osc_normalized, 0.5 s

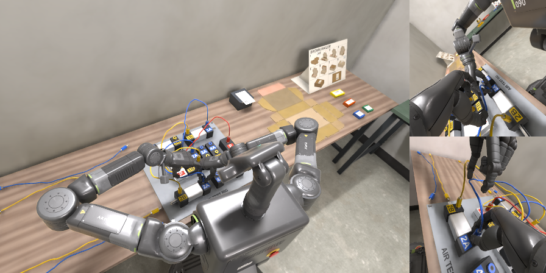R 319 -14 892, -16 24 -96, 66 75 8, 7, tips 16 35 124, 24 54 125, 6 59 125, -10 43 56, -22 42 51. L 316 71 991, 0 -19 -98, 2 98 -19, 44, tips 15 -6 120, 15 -87 121, 6 -44 74, -10 -40 66, -21 -40 59. Base. Camera -171 291 1863, 56 -32 -76, -39 -92 10

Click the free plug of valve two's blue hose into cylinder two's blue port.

[0.000, 0.000, 0.000, 0.000, 0.000, 0.000, 0.74, -0.003, -0.106, 0.031, 0.011, 0.053, 0.013, 0.001, 0.066, 0.021, 0.000, 0.000, 0.000, 0.000, 0.000, 0.000, 0.000, 0.045, 0.513, 0.000, 0.000, 0.000, 0.08, 0.000, 0.000, 0.000, 0.000, 0.000, 0.000, 0.000, 0.000, 0.000, 0.000, 0.000, 0.000, 0.000, 0.000, 0.000, 0.000, 0.000, 0.000]
